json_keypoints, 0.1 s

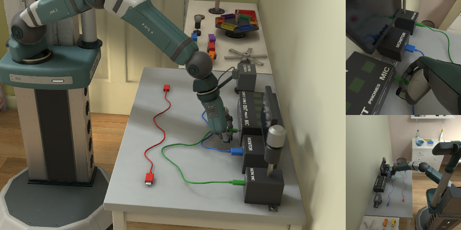R 344 666 33, -43 49 -76, 85 -6 -52, 2, tips 17 34 107, 19 56 108, 6 45 63. Base. Camera 1474 515 796, -85 -2 -53, -4 100 3
{"arm": {"points": [395.4, 607.1, 123.6, 334.8, 666.9, 38.3, 353.6, 665.5, 26.9], "thumb": [17.1, 34.0, 106.6], "index": [18.9, 56.5, 107.8], "middle": [6.3, 45.5, 62.8]}, "base": [0.0, 0.0, 0.000]}

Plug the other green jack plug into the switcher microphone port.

{"arm": {"points": [395.0, 611.4, 125.4, 335.4, 671.2, 39.5, 352.5, 669.9, 29.1], "thumb": [17.1, 41.0, 102.6], "index": [20.3, 49.6, 104.0]}}
